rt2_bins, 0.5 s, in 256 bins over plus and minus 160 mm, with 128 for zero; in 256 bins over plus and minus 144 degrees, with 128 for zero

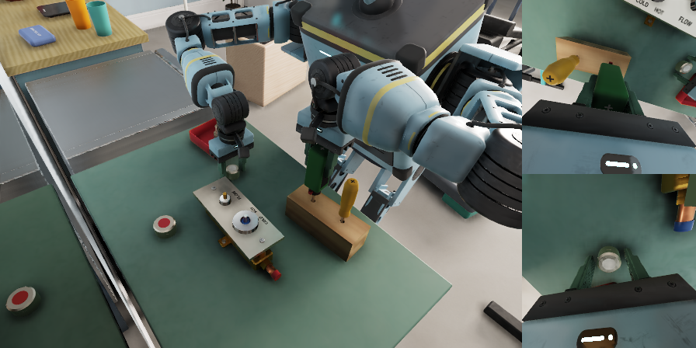R 393 -135 858, 0 -1 -100, 100 0 0, 53. L 327 109 1023, 1 1 -100, 12 -99 -1, 42. Base. Camera 767 456 1517, -45 -56 -69, -79 61 2

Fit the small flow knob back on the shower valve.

0 128 127 128 128 128 128 192 128 128 127 128 128 128 186 128 128 128
